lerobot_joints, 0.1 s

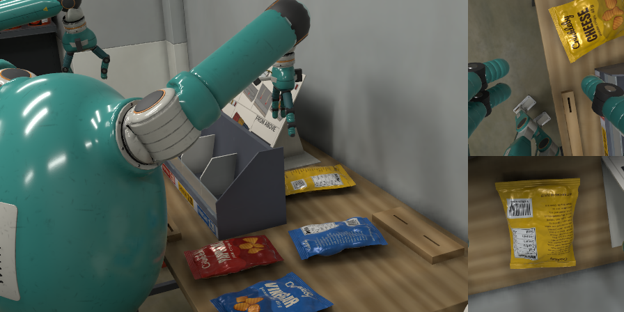R joints 123 43 -112 71 126 -74 -5, 559 -121 152, 0 0 -100, 68 73 0, 126, tips 0 -75 145, 12 74 146, -12 74 146. L joints 97 108 -63 121 -79 94 -5, 378 410 256, 24 14 -96, 73 -68 8, 60, tips 0 39 145, 12 -38 147, -12 -38 147. Torso joints 474. Base. Camera -705 -1018 672, 71 60 -36, 63 -78 -7
{"right_j1.pos": 122.6, "right_j2.pos": 42.8, "right_j3.pos": -112.2, "right_j4.pos": 71.4, "right_j5.pos": 125.5, "right_j6.pos": -73.8, "right_j7.pos": -5.0, "right_grip.pos": 100, "right_thumb_x.pos": 0.0, "right_thumb_y.pos": -75.1, "right_thumb_z.pos": 145.2, "right_index_x.pos": 11.5, "right_index_y.pos": 74.1, "right_index_z.pos": 146.4, "right_middle_x.pos": -11.5, "right_middle_y.pos": 74.1, "right_middle_z.pos": 146.3, "left_j1.pos": 96.7, "left_j2.pos": 107.8, "left_j3.pos": -63.2, "left_j4.pos": 120.9, "left_j5.pos": -78.9, "left_j6.pos": 93.7, "left_j7.pos": -5.1, "left_grip.pos": 47, "left_thumb_x.pos": 0.0, "left_thumb_y.pos": 38.8, "left_thumb_z.pos": 145.5, "left_index_x.pos": 11.5, "left_index_y.pos": -37.9, "left_index_z.pos": 146.8, "left_middle_x.pos": -11.5, "left_middle_y.pos": -37.8, "left_middle_z.pos": 147.0, "t1.pos": 473.8, "forward.pos": 0.0, "left.pos": 0.0, "turn_left.pos": 0.0}

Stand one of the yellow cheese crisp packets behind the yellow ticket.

{"right_j1.pos": 121.2, "right_j2.pos": 43.2, "right_j3.pos": -112.7, "right_j4.pos": 69.3, "right_j5.pos": 125.5, "right_j6.pos": -74.3, "right_j7.pos": -6.8, "right_grip.pos": 100, "right_thumb_x.pos": 0.0, "right_thumb_y.pos": -74.9, "right_thumb_z.pos": 145.3, "right_index_x.pos": 11.5, "right_index_y.pos": 74.3, "right_index_z.pos": 146.2, "right_middle_x.pos": -11.5, "right_middle_y.pos": 73.7, "right_middle_z.pos": 146.1, "left_j1.pos": 96.6, "left_j2.pos": 107.8, "left_j3.pos": -63.2, "left_j4.pos": 120.8, "left_j5.pos": -79.0, "left_j6.pos": 93.6, "left_j7.pos": -5.2, "left_grip.pos": 48, "left_thumb_x.pos": 0.0, "left_thumb_y.pos": 39.0, "left_thumb_z.pos": 145.5, "left_index_x.pos": 11.5, "left_index_y.pos": -38.2, "left_index_z.pos": 146.9, "left_middle_x.pos": -11.5, "left_middle_y.pos": -38.2, "left_middle_z.pos": 147.0, "t1.pos": 473.7, "forward.pos": 0.0, "left.pos": 0.0, "turn_left.pos": 0.0}
